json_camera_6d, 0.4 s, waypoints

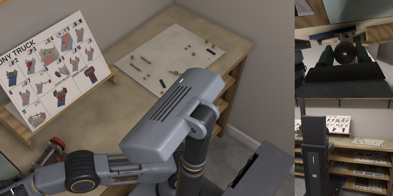R -430 303 1197, 36 -19 91, -89 -36 27, 60. Base. Camera 1186, 0 -65 -76
{"arm": {"position": [-0.430, 0.303, 1.197], "rotation": [-0.276, 0.914, 0.299, -0.892, -0.359, 0.274], "gripper": 0.060}, "base": [0.000, 0.000, 0.000]}

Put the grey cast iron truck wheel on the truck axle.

{"arm": {"position": [-0.428, 0.313, 1.234], "rotation": [-0.246, 0.924, 0.293, -0.900, -0.330, 0.285], "gripper": 0.050}, "base": [0.000, 0.000, 0.000]}
